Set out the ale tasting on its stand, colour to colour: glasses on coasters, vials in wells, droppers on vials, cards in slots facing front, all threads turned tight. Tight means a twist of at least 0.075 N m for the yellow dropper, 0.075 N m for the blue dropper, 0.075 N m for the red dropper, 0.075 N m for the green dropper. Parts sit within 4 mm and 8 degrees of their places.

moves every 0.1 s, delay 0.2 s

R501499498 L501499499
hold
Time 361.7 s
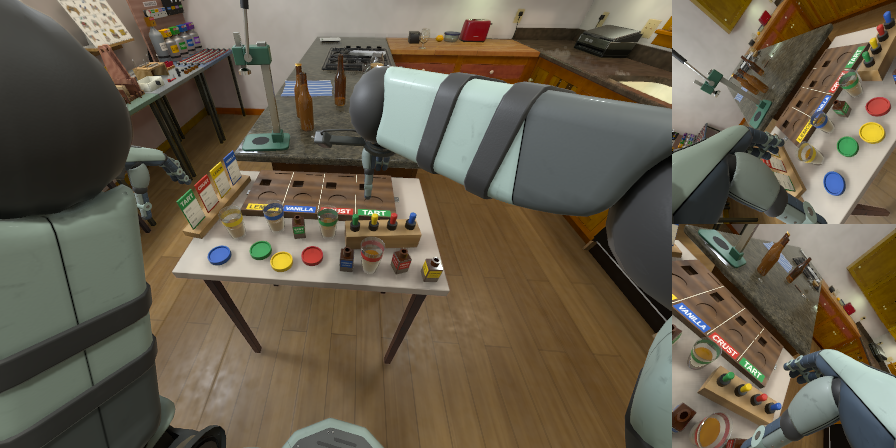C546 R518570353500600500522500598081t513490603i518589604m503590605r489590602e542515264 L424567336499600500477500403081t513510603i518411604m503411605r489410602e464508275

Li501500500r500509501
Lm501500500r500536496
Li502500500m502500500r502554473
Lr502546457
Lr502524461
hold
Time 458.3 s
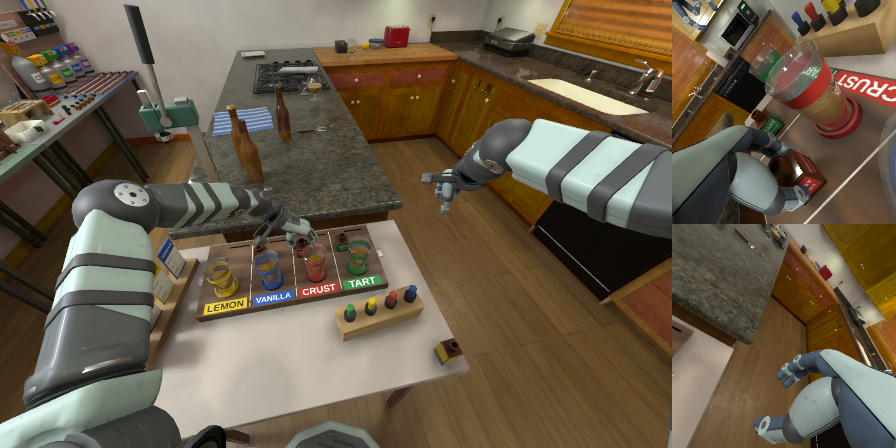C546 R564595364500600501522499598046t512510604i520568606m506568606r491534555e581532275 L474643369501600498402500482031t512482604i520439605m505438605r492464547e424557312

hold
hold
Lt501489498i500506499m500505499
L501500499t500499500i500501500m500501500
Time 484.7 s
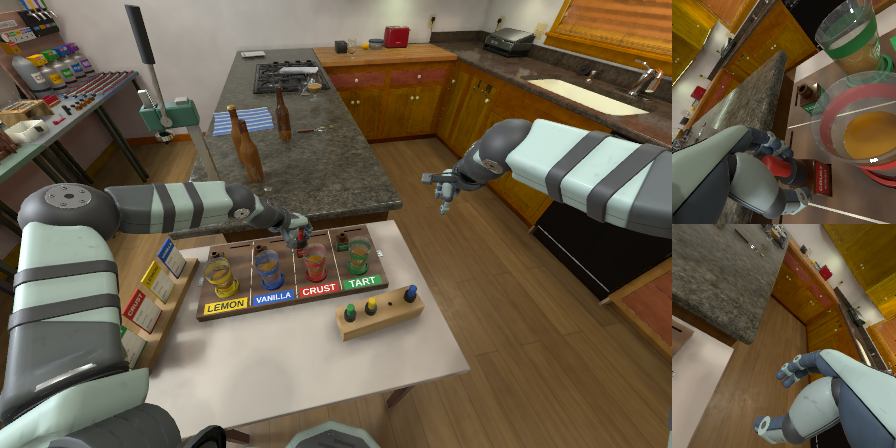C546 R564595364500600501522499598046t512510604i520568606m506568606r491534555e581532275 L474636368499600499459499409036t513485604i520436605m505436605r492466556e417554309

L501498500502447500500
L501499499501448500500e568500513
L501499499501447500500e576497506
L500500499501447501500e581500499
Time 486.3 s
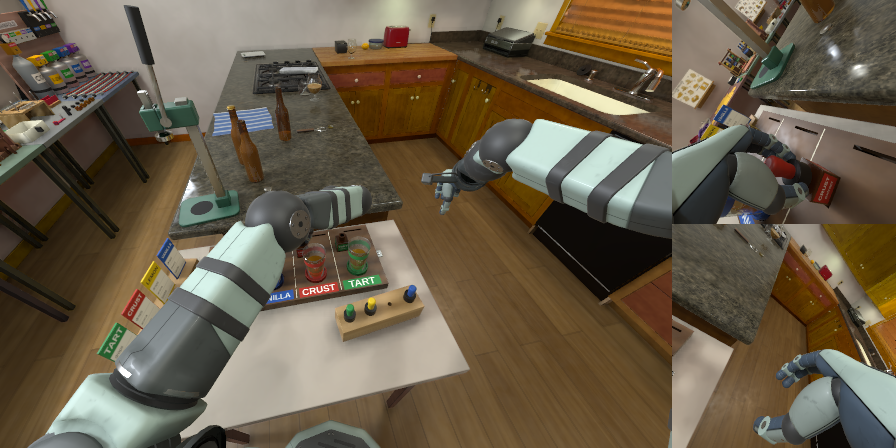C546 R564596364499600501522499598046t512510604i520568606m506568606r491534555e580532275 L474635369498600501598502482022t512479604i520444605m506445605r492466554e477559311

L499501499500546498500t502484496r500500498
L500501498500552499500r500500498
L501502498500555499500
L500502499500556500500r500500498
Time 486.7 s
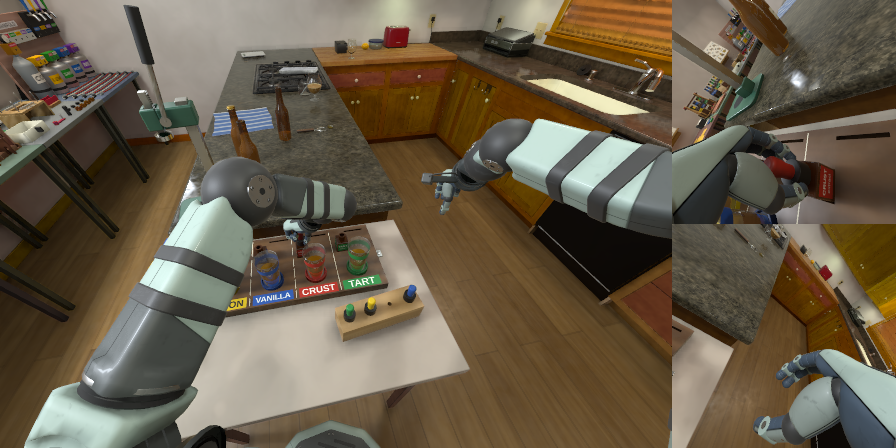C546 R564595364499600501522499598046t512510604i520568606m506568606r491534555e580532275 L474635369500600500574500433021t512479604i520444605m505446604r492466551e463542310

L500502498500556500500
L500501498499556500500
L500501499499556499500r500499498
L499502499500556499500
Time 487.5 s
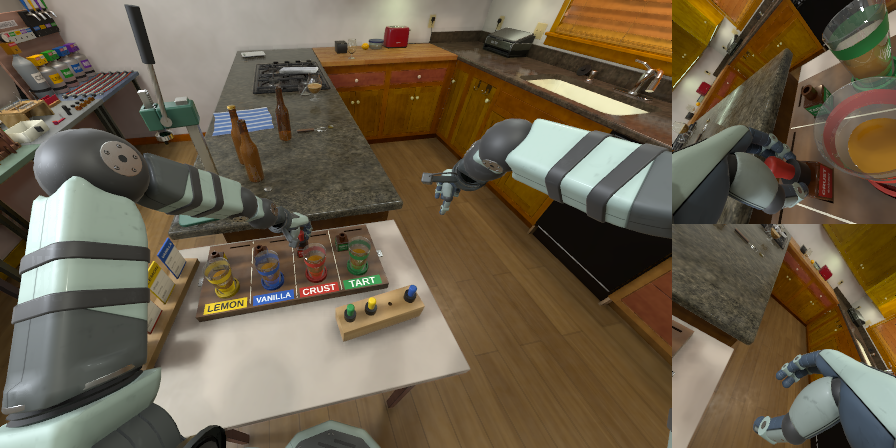C546 R564595364499600501522499598046t512510604i520568606m506568606r491534555e581532275 L474636369501600500430500429021t512479604i520444605m505446604r492465547e431540308

L499501498500557500500
L499501498500556501500t501490498i499506499m500504499
L499501498500555501500t500498500i500501500m500501500
L499501498500553501500t500501500i500499500m500499500e523560515
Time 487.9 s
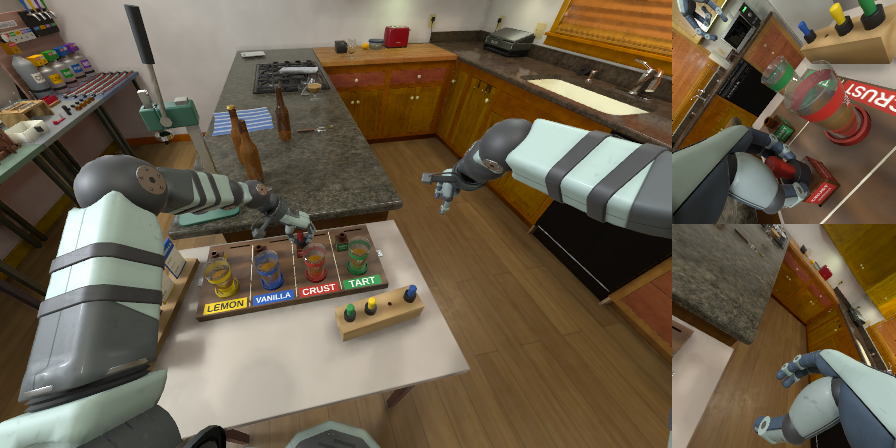C546 R564595364499600501522499598046t512510604i520568606m506568606r491534555e581532275 L474636369501600500400501492022t513479604i520444605m505446604r492464547e433549312

L498502498500547501500
L499501497499538501500t500501500i500499500m500499500
L499501496499526501500t500501500m500499500
L500500496499514501500t500504500i500497500m500496500
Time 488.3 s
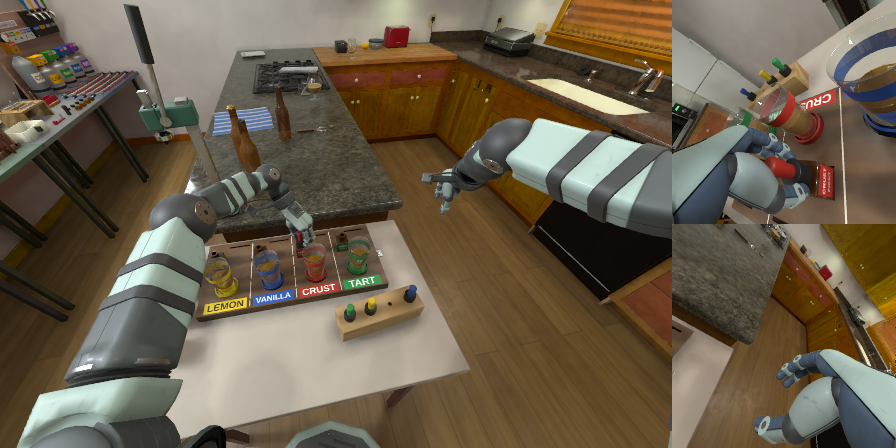C546 R564595364499600501522499598046t512510604i520568606m506568606r491534555e581532275 L474636369500600501426499568025t513481605i520442605m505444605r492464547e444575318

L499499496500501501500t500505500i500494500m500493500r500501504
L499498496500489501500t500504500i500493500r500502506
L499498497500476500500i500496500r500502507
L500498497500465500500i500499500m501498501
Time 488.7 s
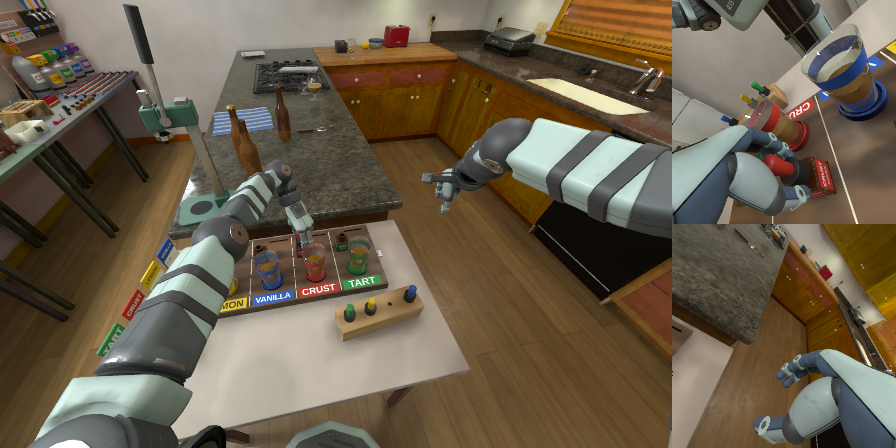C546 R564595363499600501522499598046t512510604i520568606m506568606r491534555e580532274 L474636369499600501437499578033t513484605i520438605m505440605r492465548e446578318

L501498497500454500500r500500503
L501498497500448499500
L501499497500445499500e486447485
L501499497500445500500r500500501
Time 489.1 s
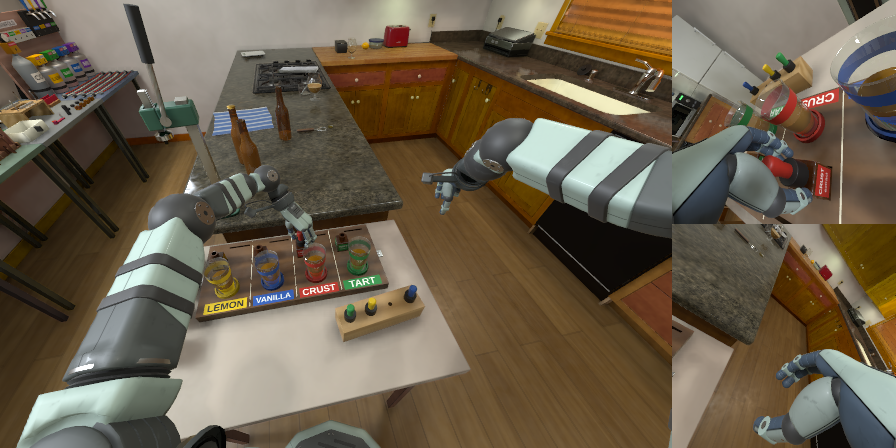C546 R564595363500600501522499598046t512510604i520568606m506568606r491534555e581532274 L474636369499600500406499533037t513486605i520436605m505436606r492467554e437558315

L501500498500446500500
L500500499500446500500
L500500499500446501500
L501499499500445501500
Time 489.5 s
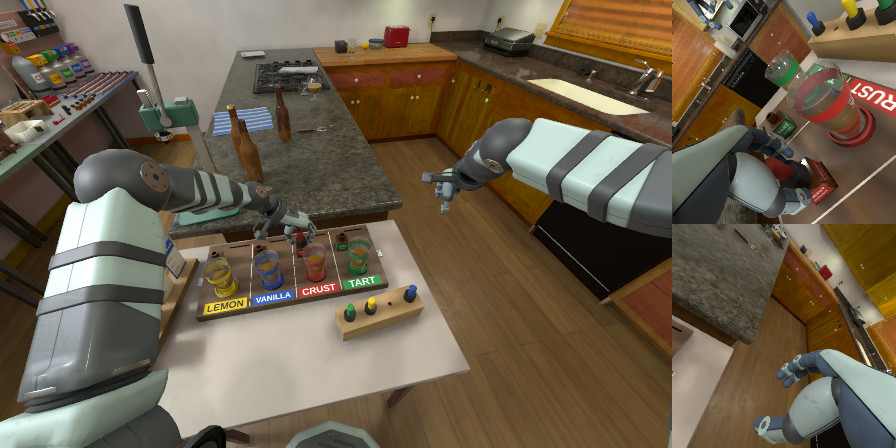C546 R564595364499600501522499598046t512510604i520568606m506568606r491534555e581532275 L474636369500600499410500456037t513486605i520436605m506436606r492466555e434541309

L501499499501445501500
L501499499501446501500e535493500
L501499499501446500500
L501499500500445500500
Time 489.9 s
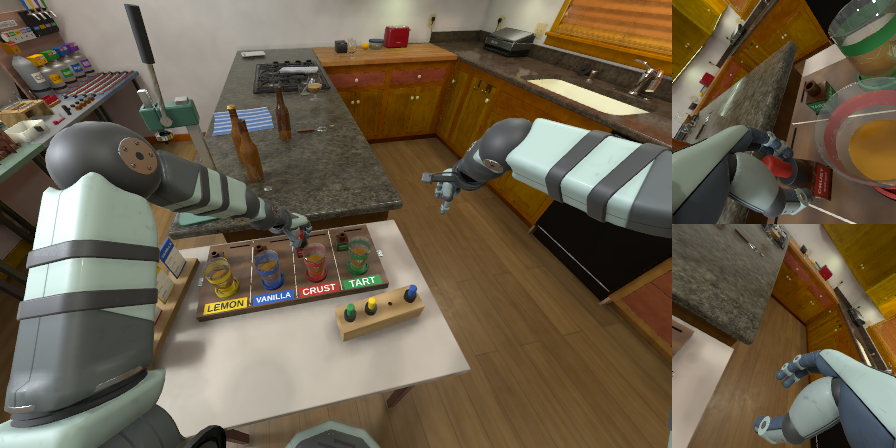C546 R564595364500600501522499598046t512510604i520568606m506568606r491534555e581532275 L474636369500600499469499405037t513486605i520436605m506436606r492466555e444533306

L501500500500444500500
L501500499500445501500
L500500499500445501500
L500500499500446501500t500497500i500502500m500503500
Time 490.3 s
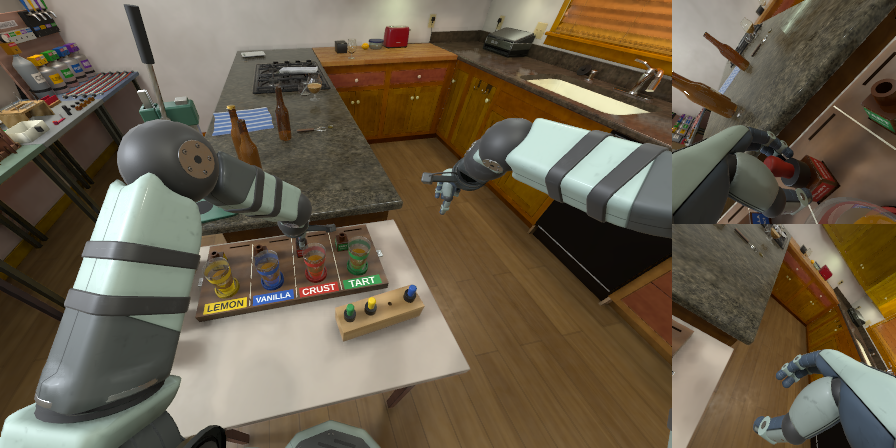C546 R564595364499600501522499598046t512510604i520568606m506568606r491534555e580532275 L473636369501600499537499407037t513486605i520436605m506436606r492466555e457536307

L500500498500452500500t500494500i500506500m500506500
L500500498500463500500i500509500
L499500498500480500500t500495500i500505500m500506500
Lt500495500i500505500m500505500
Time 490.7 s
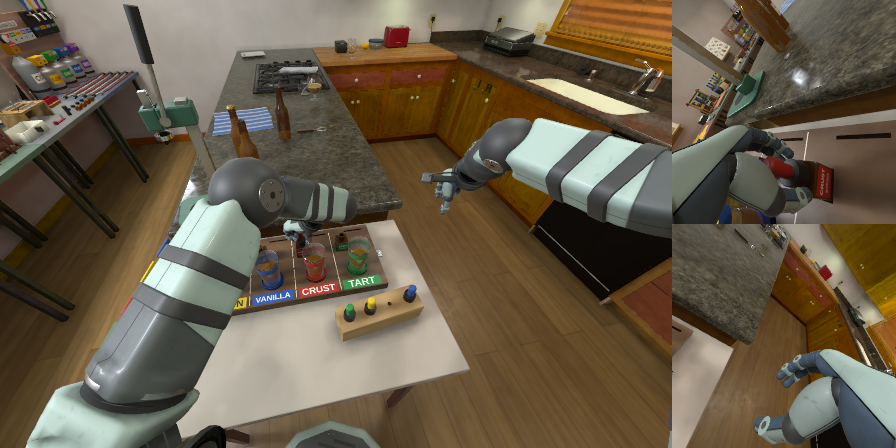C546 R564595364499600501522499598046t512510604i520568606m506568606r491534555e580532275 L474636369500600500590500457033t513484605i520438605m506439606r492466555e473549310

L498499498t500499500i499501500m500501500
L499499498500500500500t500493498i499504499m500503498r500500499
Lt501486496i499506498m499506497r500500497
Lt501482495i499508498m499508497
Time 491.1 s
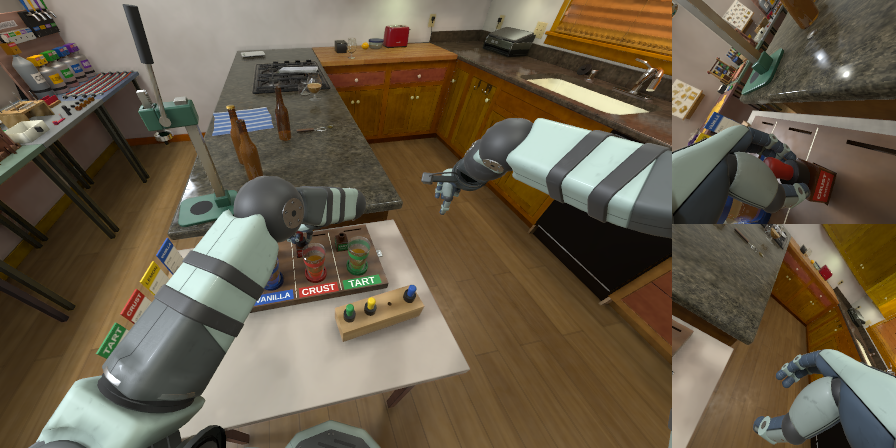C546 R564595364499600501522499598046t512510604i520568606m506568606r491534555e580532275 L474636369501600500596499474025t513481605i520443606m506443606r492466555e477554310

L499499499500505500500t501489497i499505499m500505498
L499500499500519500500m500505498r500500498
L499500499500533500500r500500498
L499500498501543499500r500500498
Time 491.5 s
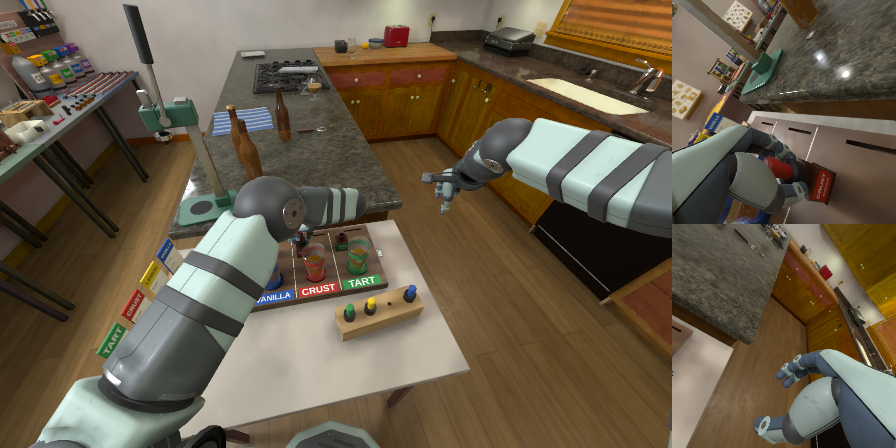C546 R564595364499600501522500598046t512510604i520568606m506568606r491534555e580532274 L474636369500600500596500472022t513478604i520444605m505444605r492466553e477554310

L499500498500548499500
L499500499500550499500r500500498
L500500499500551500500t500488497i499507498m500506498
L500500499500551500500t500486496i499508498m500507498r500499498
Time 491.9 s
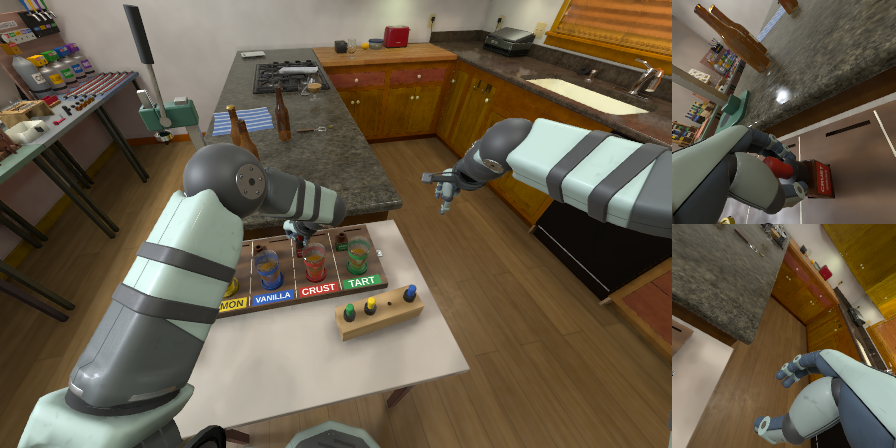C546 R564595364499600501522499598046t512510604i520568606m506568606r491534555e580532275 L474636369500600499558500419022t513479604i520444605m505444605r492466550e462538308

L499500499500551499500t500485496
L499500499500551499500r500499499
L499500499500551499500r500499499
L500500499500551500500
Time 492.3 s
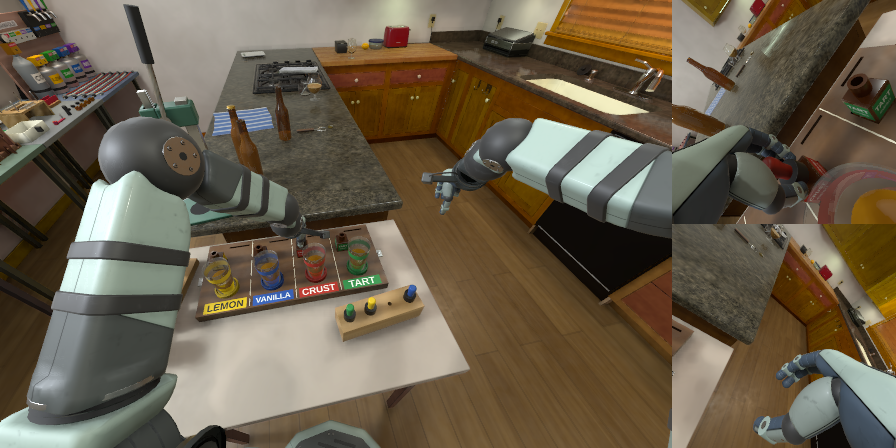C546 R564595364499600501522499598046t512510604i520568606m506568606r491534555e580532275 L474636369500600499489499401022t513478604i520444605m505444605r492466548e444534307

L500500499500551500500
L500500499500552500500
L500500499500552500500
L500500499500552499500
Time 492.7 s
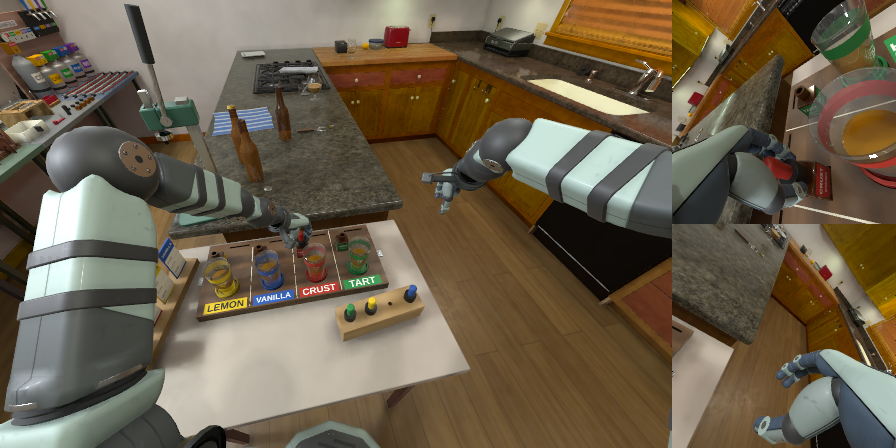C546 R564595364499600501522499598046t512510604i520568606m506568606r491534555e581532275 L474636369500600500425500434022t512478604i520444605m505444605r492465548e435540309

L500500499500551499500t500490498i499505499m500505499
L500500498500551500500t500498500i500501500m500501500
L501500498500549500500t500501500i500499500m500499500
L501500498500543500500e513554511
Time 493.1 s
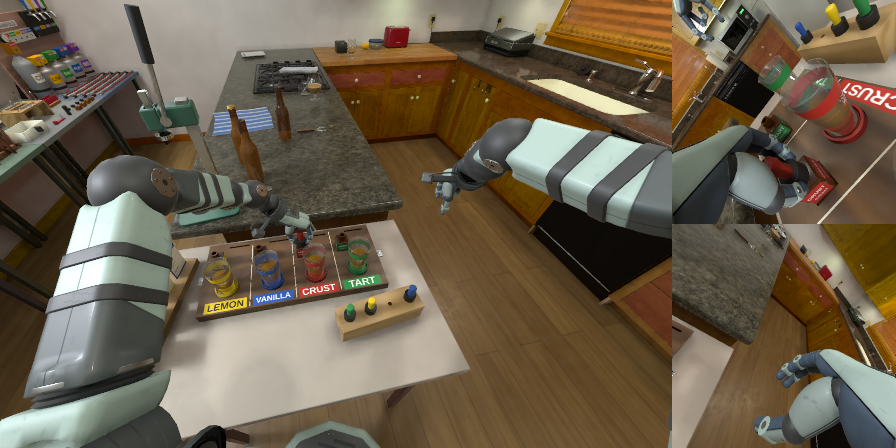C546 R564595364499600501522499598046t512510604i520568606m506568606r491534555e581532275 L474636369500600500400500503022t512479604i520444605m505444605r492465548e436555315

L500500498500535500500t500501500i500499500m500499500
L500500497500523500500i500499500m500499500
L500500496500512500500t500504500i500497500m500496500
L501498497500501500500t500506500i500493500m500493500r500501503
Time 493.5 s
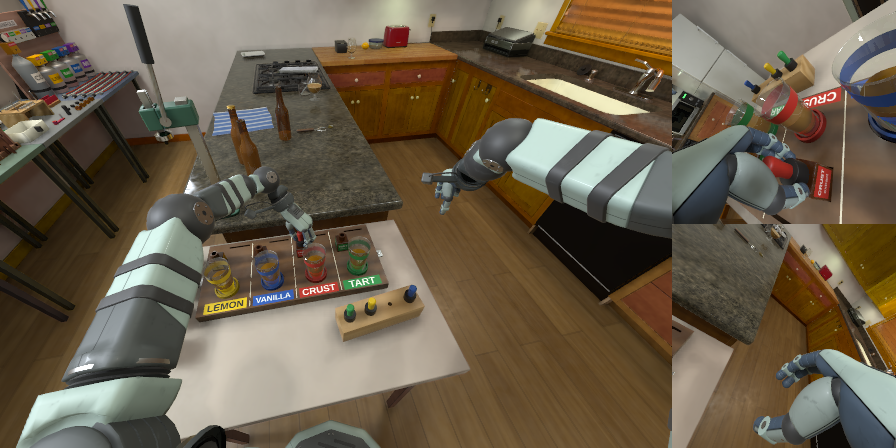C546 R564595364499600501522499598046t512510604i520568606m506568606r491534555e581532274 L474637369500600500418500557026t513480604i520442606m505442605r492465548e441572318

L501498497500490501500t500505500i500494500r500501505
L501498498500477501500t500502500i500497500m500497500
L501498498500465500500r500501505
L501498498500455500500
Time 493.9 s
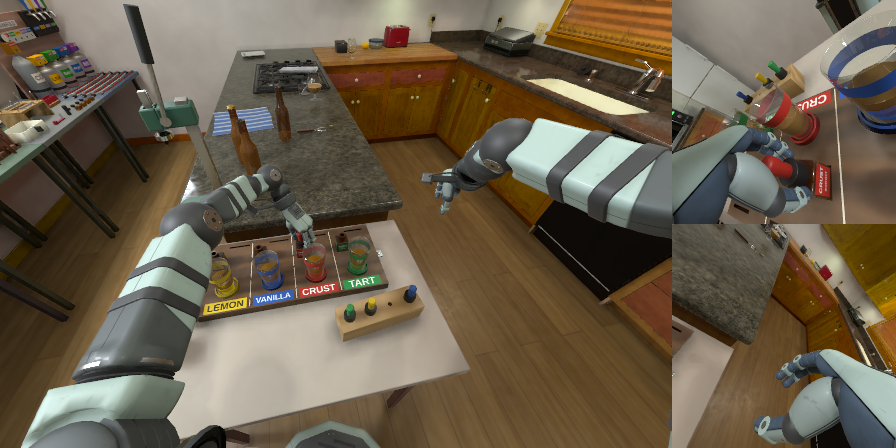C546 R564595363499600501522499598046t512510604i520568606m506568606r491534555e581532274 L474637369499600500416499554037t513485604i520436606m505436605r492466551e439568317

L500498497500449500500
L500499498501447500500r500500501e494456485
L500499498501447500500
L500499499500447500500
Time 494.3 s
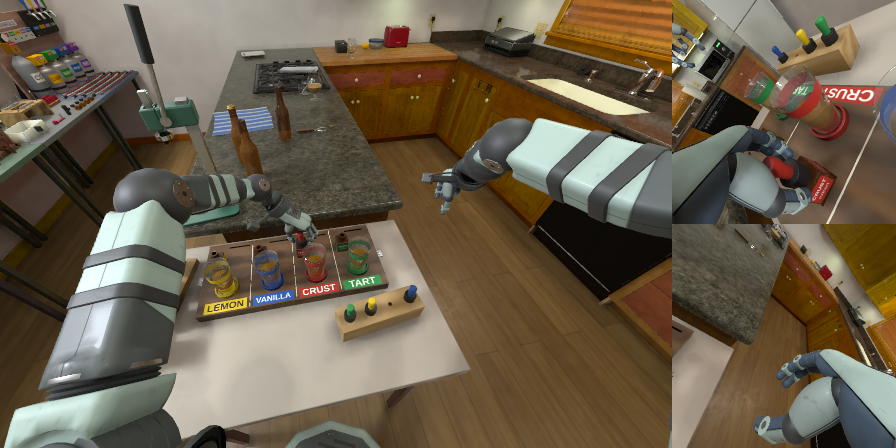C546 R564595364499600501522499598046t512510604i520568606m506568606r491534555e581532275 L474636368499600499400499491037t513485604i520436606m505436605r492467555e436547312

L500499499500448500500
L501500499500448501500
L501499499500447501500
L501499499501447501500
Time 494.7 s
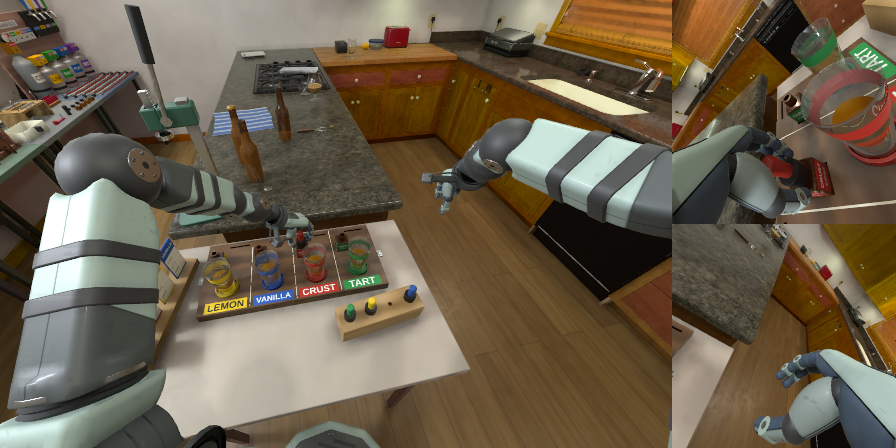C546 R564595364500600501522499598046t512510604i520568606m506568606r491534555e581532275 L474637369500600499435499424037t513485604i520436606m505436605r492466555e439536307

L501499500501447500500
L501499500501447500500
L500500499500447500500
L500500499500446501500
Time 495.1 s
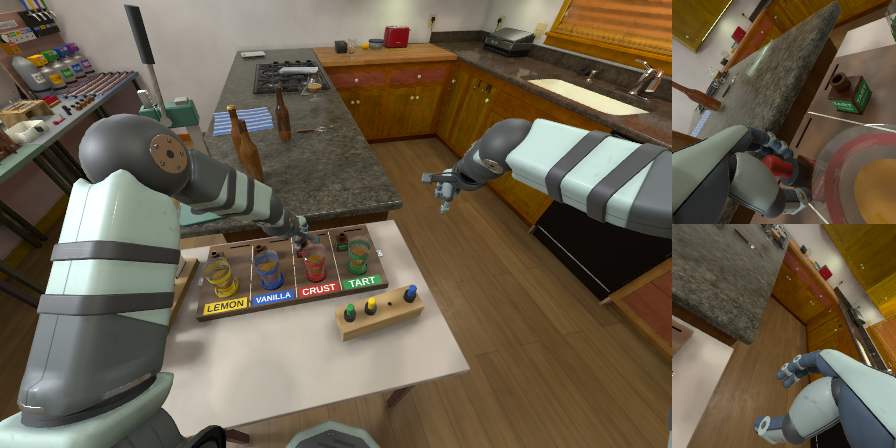C546 R564595364499600501522499598046t512510604i520568606m506568606r491534555e580532275 L474637369500600499506499400037t513485604i520436606m505436605r492466555e454534307

L500500499500448501500t500498500i500503500m500503500
L500500499500453500500t500495500i500506500m500505500
L500500498500463500500m500505500
L499500498500480500500t500496500i500506500m500505500
